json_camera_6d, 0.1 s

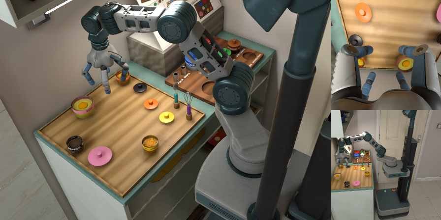R -218 -115 1359, 3 67 74, -99 12 -7, 95, tips 0 -57 157, 57 0 158, 0 57 158, -57 0 158. Base. Camera 1838, -7 -69 -72
{"arm": {"position": [-0.218, -0.115, 1.359], "rotation": [0.136, 0.729, -0.671, -0.990, 0.120, -0.071], "gripper": 0.095, "thumb": [0.000, -0.057, 0.157], "index": [0.057, 0.000, 0.158], "middle": [0.000, 0.057, 0.158], "ring": [-0.057, 0.000, 0.158]}, "base": [0.000, 0.000, 0.000]}

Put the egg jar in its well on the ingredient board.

{"arm": {"position": [-0.269, -0.092, 1.358], "rotation": [0.137, 0.732, -0.667, -0.990, 0.116, -0.076], "gripper": 0.096, "thumb": [0.000, -0.058, 0.157], "index": [0.057, 0.000, 0.158], "middle": [0.000, 0.057, 0.158], "ring": [-0.058, 0.000, 0.158]}, "base": [0.000, 0.000, 0.000]}
